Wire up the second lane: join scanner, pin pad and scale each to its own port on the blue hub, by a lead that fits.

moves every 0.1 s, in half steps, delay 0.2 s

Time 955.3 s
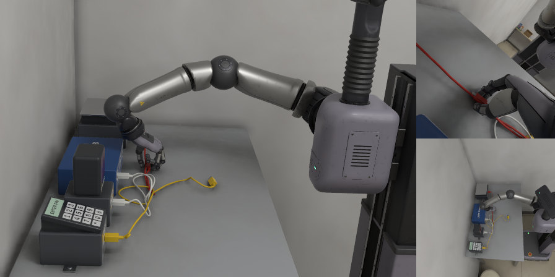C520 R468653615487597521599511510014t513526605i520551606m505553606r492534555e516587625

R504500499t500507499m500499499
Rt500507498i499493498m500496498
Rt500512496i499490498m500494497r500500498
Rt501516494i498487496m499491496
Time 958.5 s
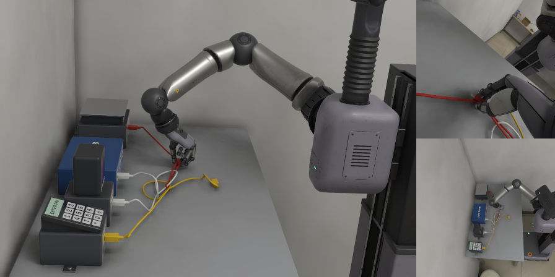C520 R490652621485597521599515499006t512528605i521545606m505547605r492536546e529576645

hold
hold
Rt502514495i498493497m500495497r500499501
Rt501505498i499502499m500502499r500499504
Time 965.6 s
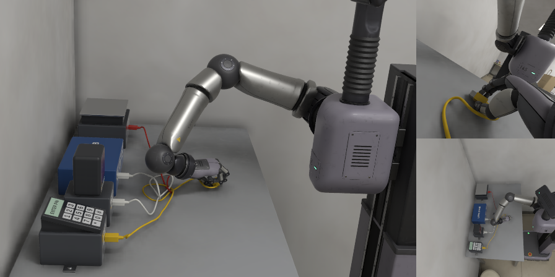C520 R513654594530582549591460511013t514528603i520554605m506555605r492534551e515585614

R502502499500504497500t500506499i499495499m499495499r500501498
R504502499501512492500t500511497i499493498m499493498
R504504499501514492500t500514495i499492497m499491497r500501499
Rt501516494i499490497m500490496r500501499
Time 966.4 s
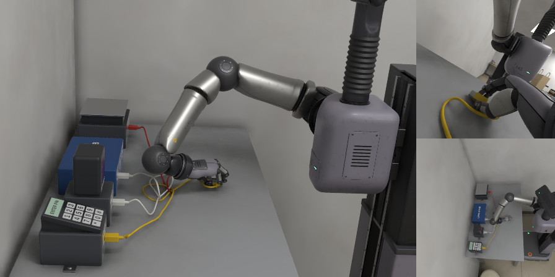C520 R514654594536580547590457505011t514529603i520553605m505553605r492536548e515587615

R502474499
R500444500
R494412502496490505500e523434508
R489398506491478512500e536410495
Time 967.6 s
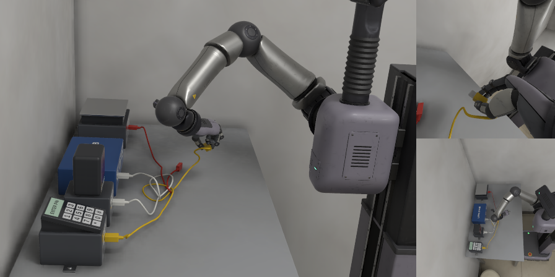C520 R506629597503590544587476542012t514529603i520553605m505553605r492536547e526563615

R468486507490456517500
R466490508490456517500
R465492507492456516500
R463496508492454516500
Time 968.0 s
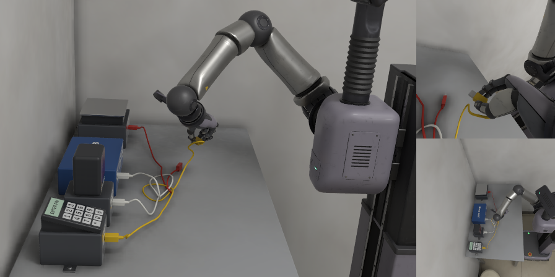C520 R499626598480591536574489566012t514529603i520553605m505553605r492536547e533556615

R462498506494454515500
R461500505494454515500
R458504504494454512500
R458506504493454510500
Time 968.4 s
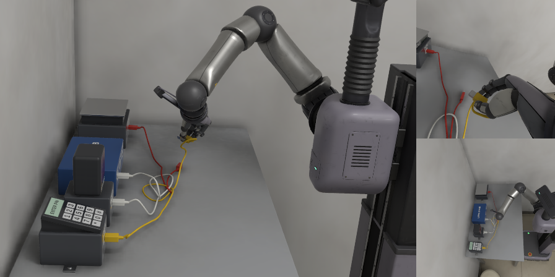C520 R492626599464590525555498584012t514529603i520553605m505553605r492536547e536553618

R455512504494454509500
R455514504493452508500
R454520502493452508500
R451524502494452505500
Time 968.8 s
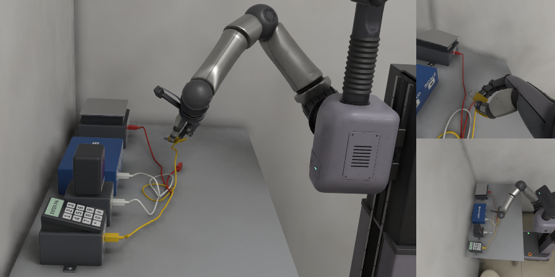C520 R484628600455588511531504595012t514529603i520553605m505553605r492536547e537553623

R447534500494452505500
R446544498492454503500
R449558499494458502500
R453566498494466502500
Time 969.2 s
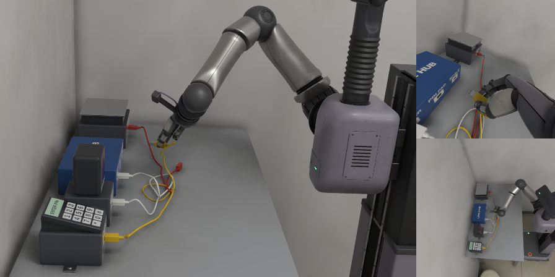C520 R475633600452587494503508600012t514529603i520553605m505553605r492536547e536556629

R465564497496478501500
R475554496
R488534497
hold
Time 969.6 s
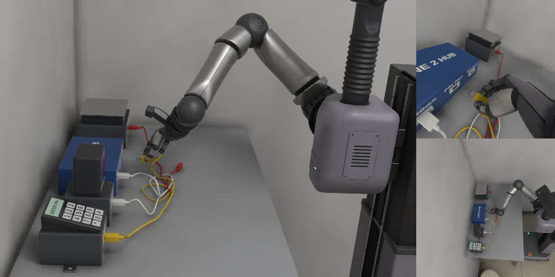C520 R469644599453587485488511599011t514529603i520553605m505553605r492536547e531562630

hold
hold
hold
R486498498497498502500
R473498498492498503500
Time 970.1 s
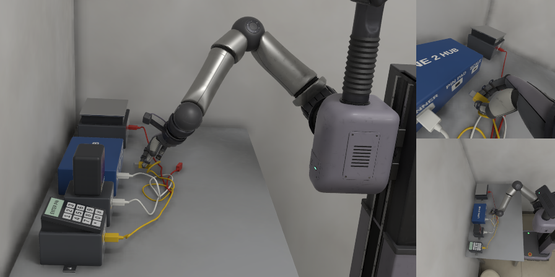C520 R468646599453587484488511599011t514529603i520553605m505553605r492536547e530563630

R462500499488496504500
R462500499488496504500
R472500499
R486498498
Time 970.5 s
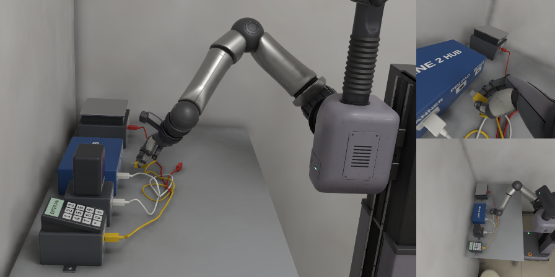C520 R464646599452586481486514598011t514529603i520553605m505553605r492536547e529564630

hold
hold
hold
R499498498500500497500
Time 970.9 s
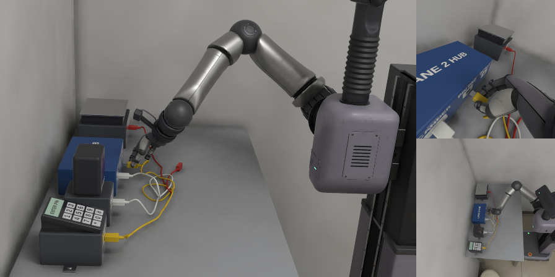C520 R461646599451584477485518597011t514529603i520553605m505553605r492536547e529565631

R494500499499500496500
R492500499
R490500497
R490498497
R490498497
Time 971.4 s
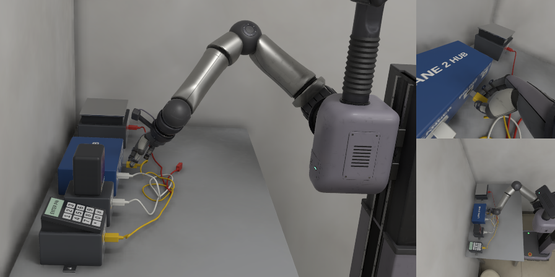C520 R459646599453585477485518597011t514529603i520553605m505553605r492536547e528566631

R493498498
hold
hold
hold
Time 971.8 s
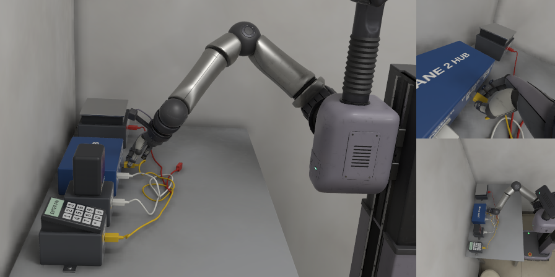C520 R458646599453585477485518597011t514529603i520553605m505553605r492536547e528566631

R495498496502502499500
R492498496503504498500
R489498496503504498500
R489498496
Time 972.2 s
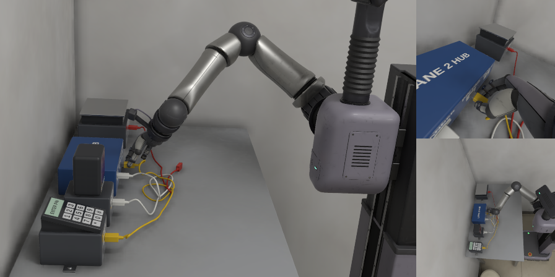C520 R458646599454586478486518597011t514529603i520553605m505553605r492536547e527567630

R489498496
R490498497
hold
R492500496
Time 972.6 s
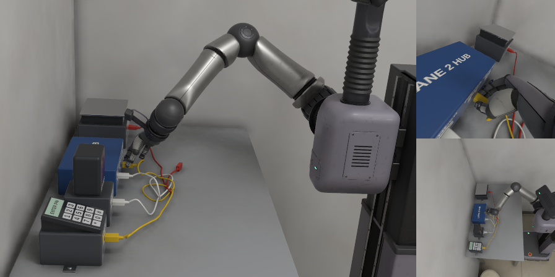C520 R457646599454586479488517598011t513529603i520553605m505553605r492536547e527567629

Rt503516494m499490496
hold
hold
R494502492499504506500t505527487i498484494m500484493
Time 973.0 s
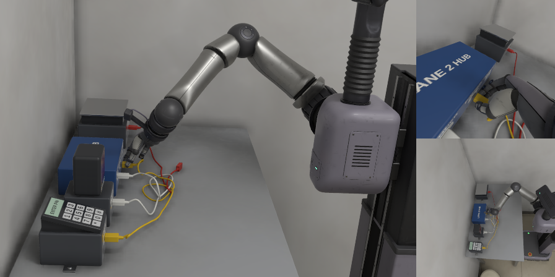C520 R457646599454586479488517598011t513529603i520553605m505553605r492536547e526567629

R494506489499508508500t508539474i497477489m500478487
R493506488499508508500t508539473m499477487
Rt508539473i497477489
R490504490i498476489
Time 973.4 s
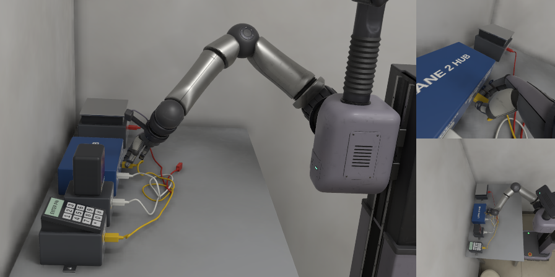C520 R457646599451585480490517598010t513530603i519552605m504553605r492536547e526567628

R487504490
R486504488
R483506488
hold
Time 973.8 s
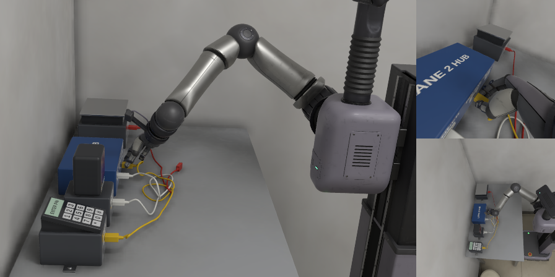C520 R457646598450585482492517598010t513530603i519553605m505553605r492536547e526568627

Rt506538474
hold
hold
R482506489498494504500
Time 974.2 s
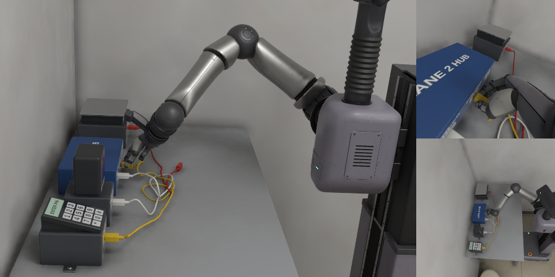C520 R456646598450585482492516598010t512531603i519553605m505553605r492536547e525568627

R479508488496490505500
R475508486
R471508484
R467510483
R466510481
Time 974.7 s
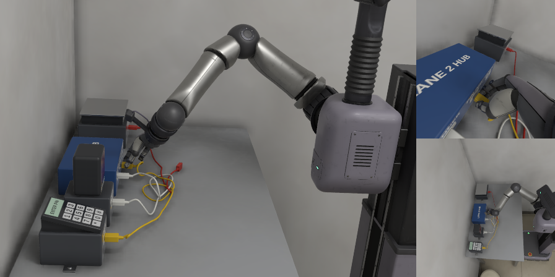C520 R456646598449584480489517598010t512530603i519553605m505553604r492536547e525568627

hold
hold
R478510484
R482508486
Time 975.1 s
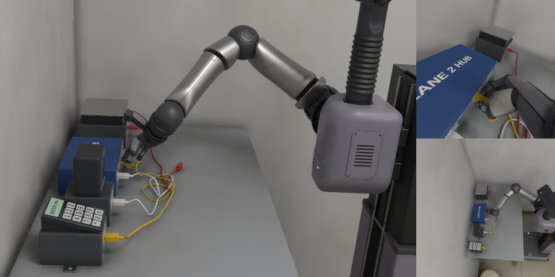C520 R455646598449584480489517598010t511531603i518553605m505553604r492536547e525569626

R491506492
R498504497
R503502498
R504502499
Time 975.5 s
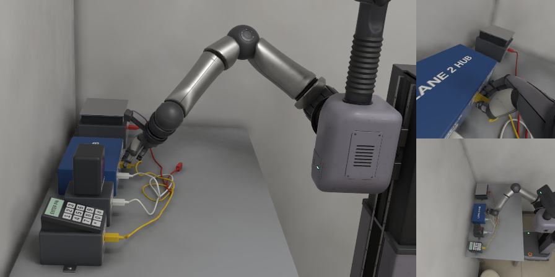C520 R455646598449584480489517598010t512531603i518553605m505553604r492536547e525568627

R504502499
hold
hold
hold
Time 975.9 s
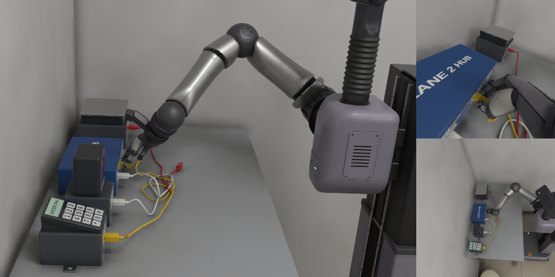C520 R456646599449583479488517598010t513530603i519553605m506553605r492536547e526567629

Rt502523490i499487496m499488495
Rt500501500i500500501m500499500
R500500497t500499500i500502500m500501500
R500498497t500498500i499503500m500503500
R500494497t500497499i499504499m500504499
R503488498m500503500
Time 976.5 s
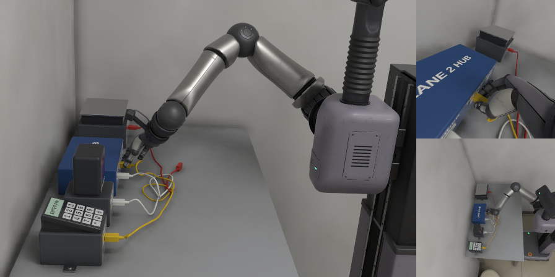C520 R456646599449583479487517598014t514528604i520554606m506554605r492536547e527567629

R509476498
R516466501500502500500t499496501i501500500m500499501r500499503
R530454510500516500500m500499500r500499504
R540448517501528502500r500499504
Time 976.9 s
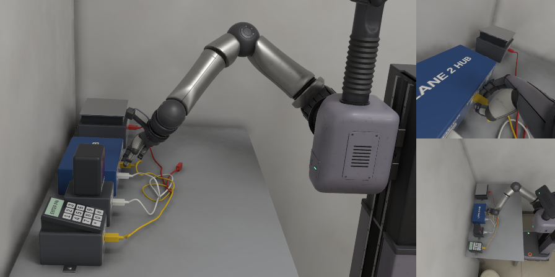C520 R456644598449583478487518598020t513525603i519558605m506558605r492536547e528565630

R534460515500526500500r500499504
R522476509500516500500r500499504
hold
Rm499501500r500499502
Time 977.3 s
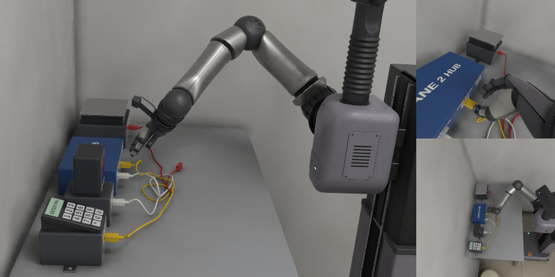C520 R461637601446583485499518598022t513522604i520557605m506557605r492535552e531561631

hold
hold
R523492500500510500500
R545488506500520500500
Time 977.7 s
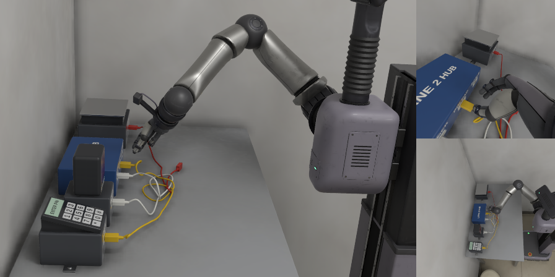C520 R462636601446583485501518598023t513522604i520557605m505557605r492534555e532561631

R562486509499532498500
R563490510498540497500
R557494509496546495500
R550500510498548494500
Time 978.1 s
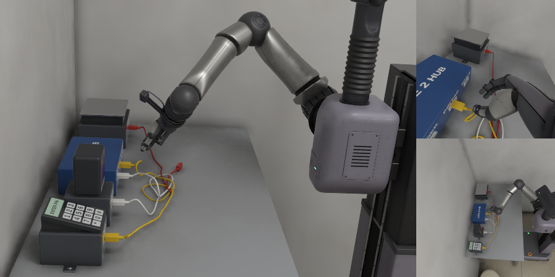C520 R470635603445583493516519597023t513522604i520557605m505557605r492534555e534559631

R544500509498548494500
R539500508498548491500
R533500507500548490500
R528502507500548490500
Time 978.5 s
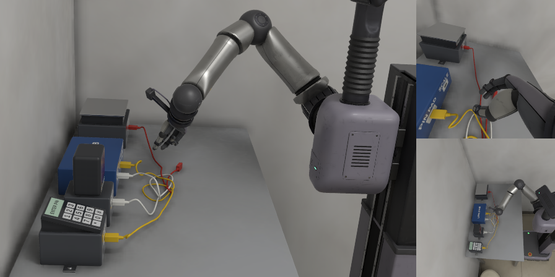C520 R478635605448585506542519589023t513522604i520557605m505557605r492534555e534558629

R525502506503548490500
R522502506503548490500
R521502504504548492500
R518502504504546492500
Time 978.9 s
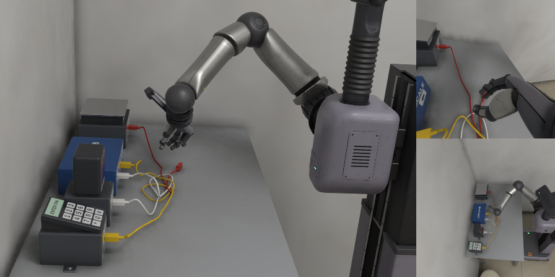C520 R482635607456588520566516574023t513522604i520557605m505557605r492534555e531560626

R515502504504546492500
R514502505504546489500
R511502504504548489500
R511502504506548491500
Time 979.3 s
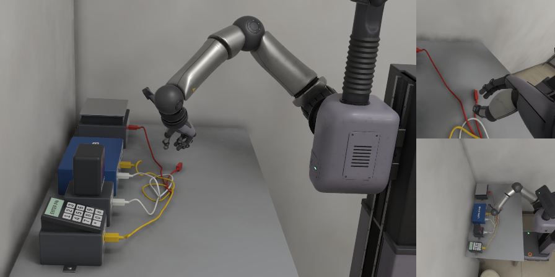C520 R485636608468589532584511554023t513522604i520557605m505557605r492534555e528562624

R510502503506548491500
R510502503506546491500
R508504504506546491500
R508504504506546491500
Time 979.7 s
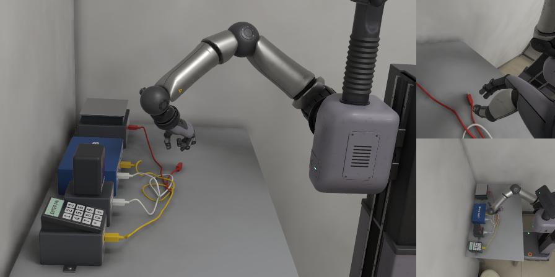C520 R487636610483589542596504529023t513522604i520557605m505557605r492534555e525566622

R506504505507548492500
R505506504507548492500
R504506505507548492500
R502508503507546492500
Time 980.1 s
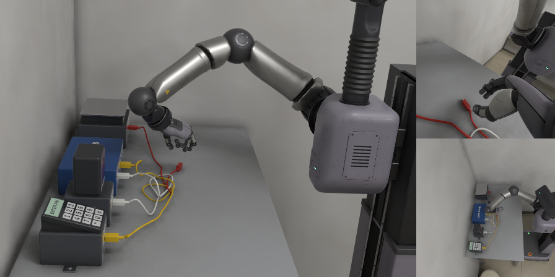C520 R489637611500588547600499502023t513522604i520557605m505557605r492534555e522570621

R502512503507542492500
R502516503505536494500
hold
R503508500502512499500
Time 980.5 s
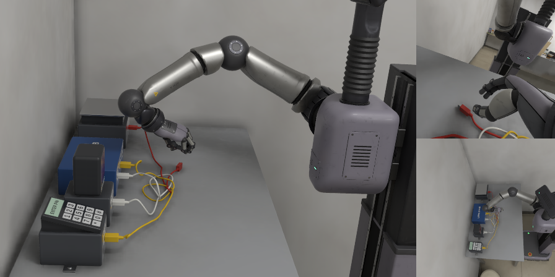C520 R489639611516586548597495477023t513522604i520557605m505557605r492534555e520575621

hold
hold
R502498499
hold
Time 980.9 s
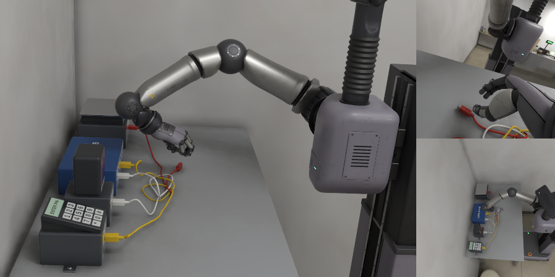C520 R489640612519586548596494472023t513522604i520557605m505557605r492534555e519577622

R502508509500498500500
R501530524500496500500
R501550532
R500562527
R500558517
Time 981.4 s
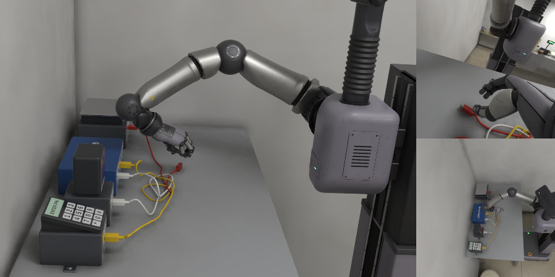C520 R489644615518586548596494473023t513522604i520557605m505557605r492534555e519578623

R500548507
R501532502
hold
hold
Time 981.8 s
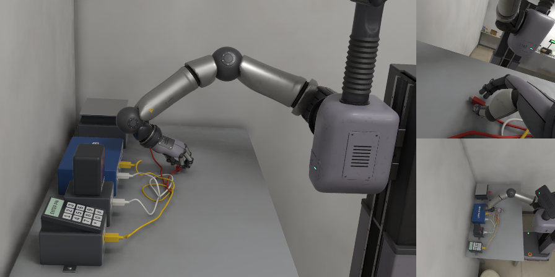C520 R489653617518586548596494474023t513522604i520557605m505557605r492534555e517583624

hold
hold
Rt500504500i500495500m500496500
hold
Ri500495500
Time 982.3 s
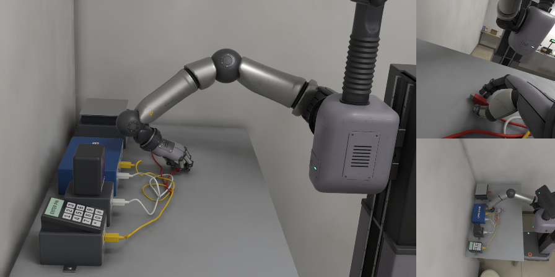C520 R489654617518586548596494474022t513522604i520556605m505557605r492534555e517583623

R502500499t500503500i500495500m500496500
Rt500503500i500495500m500496500
Rt500503500i500495500
Rt500503501i500495500m500496501
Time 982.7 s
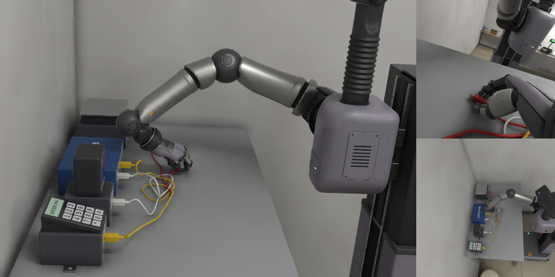C520 R489654617518586548596494474012t513527604i520550605m505552605r492534555e517583624

Rt500499500i500497500m500496500
Ri500500499m500496500
Rm500495500
Rm500495500
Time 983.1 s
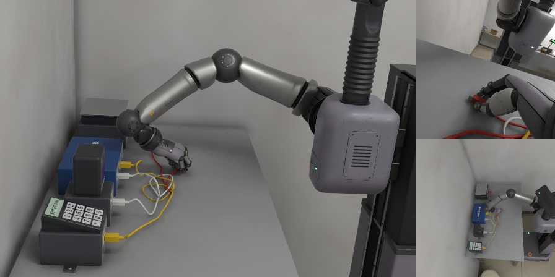C520 R489654617518586548596494474009t513526605i520547606m505548605r492534555e517583624

hold
Rt500504499i499500500m500499499
Rt501512497i499496499m500496498r500500499
Rt502519494i498493498m499493496r500500497
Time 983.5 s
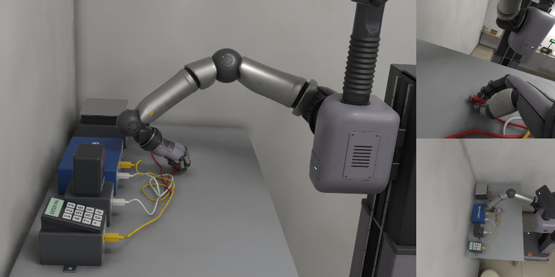C520 R489654617518586548596494474009t513526604i520548605m505546605r492534555e517583624

Rt502519493i498491497m499491495
Rm499490495
Ri499490496r500500498
Rr500500498
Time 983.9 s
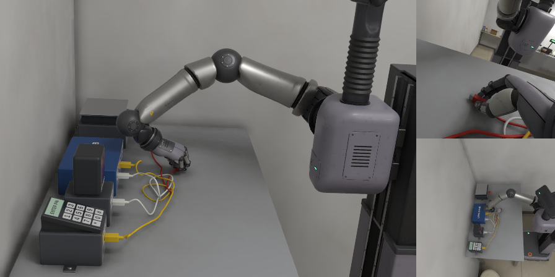C520 R489654617518586548596494474005t513529604i519547605m505546605r492534552e517583624

Rt501517493r500500498
hold
Rr500500498
R502496499500498500500
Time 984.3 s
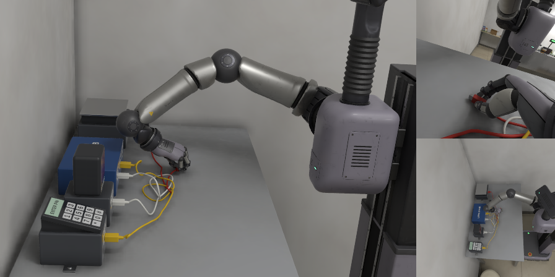C520 R489654617518586548596494474005t513529604i521546605m506546605r492534550e517583623

R499476498498496504500
R495456496493490508500t501515495i498493497m498492496r500501499
R489444496486482515500t501512496i498495498m499493497
R488448494481476522500m499493497r500501499
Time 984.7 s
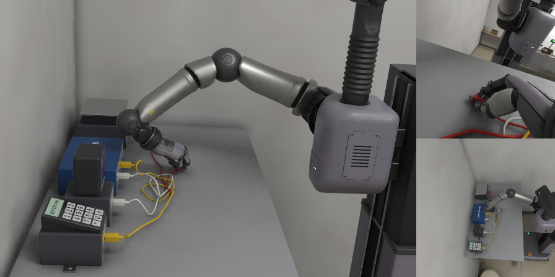C520 R489651617516587547597496476005t513529604i521546605m506546605r492534549e518581624

R485456494478470527500
R484464495476468528500r500501499
R484472495474468529500
R484476495474468529500
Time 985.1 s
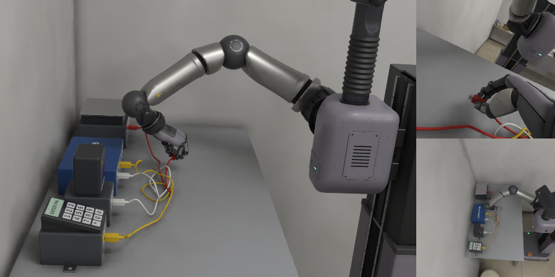C520 R486645616500592540599505489005t513528604i520547605m505546605r492535548e521575627

R482480496476468531500
R483484498477468530500
R483486498477468530500
R484488499476468528500
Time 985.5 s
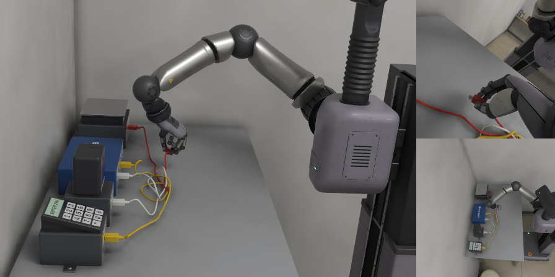C520 R481641615475594522597524507005t513528604i520547605m505546605r492536547e528568635

R484490499474468529500
R484492499474468529500
R486494501474468529500
R486496501476468528500
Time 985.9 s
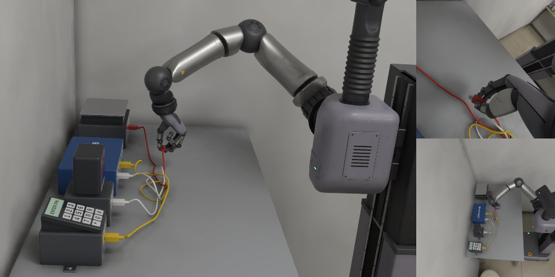C520 R478639615457590503589541520005t513528604i520547605m505546605r492536547e534566643

R485496504476468528500
R485498504476468528500
R485498504476468531500
R485500504476468531500
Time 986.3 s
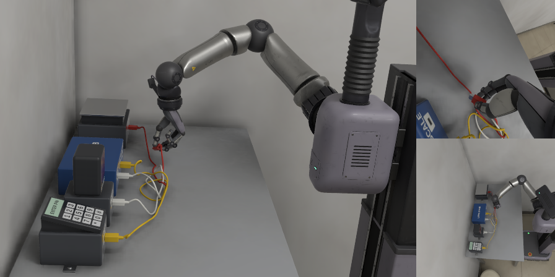C520 R475639615446583484578556527005t513528604i520547605m505546605r492536547e539567650

R486502505477468530500
R486502505476468528500
R486504505476466528500
R486506505474466529500
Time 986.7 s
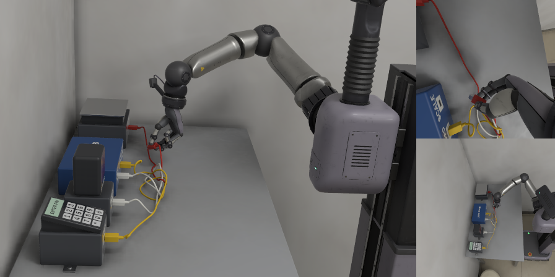C520 R472638615438569463561572531005t513528604i520547605m505546605r492536547e545572660

R488508507474468529500
R486508508474468529500
R486510508476468528500
R484512509476468528500
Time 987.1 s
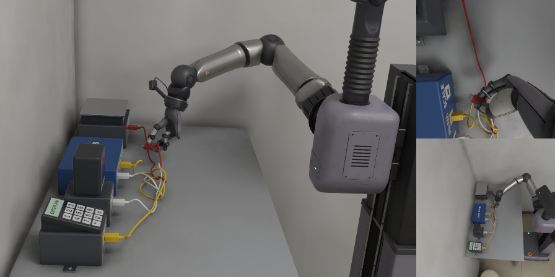C520 R470639616437552442542585530005t513528604i520547605m505546605r492536547e550580668

R484514509476468528500
R483516510474468529500
R482522509474468529500
R480526510476470528500
